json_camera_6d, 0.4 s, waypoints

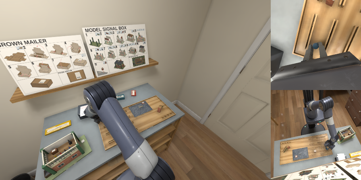R -253 259 839, 16 56 81, 88 30 -38, 22. Base. Camera 755, 0 -79 -62
{"arm": {"position": [-0.253, 0.259, 0.839], "rotation": [0.455, -0.775, 0.438, 0.875, 0.299, -0.380], "gripper": 0.022}, "base": [0.000, 0.000, 0.000]}

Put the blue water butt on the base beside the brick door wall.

{"arm": {"position": [-0.253, 0.259, 0.839], "rotation": [0.455, -0.775, 0.438, 0.875, 0.298, -0.380], "gripper": 0.012}, "base": [0.000, 0.000, 0.000]}
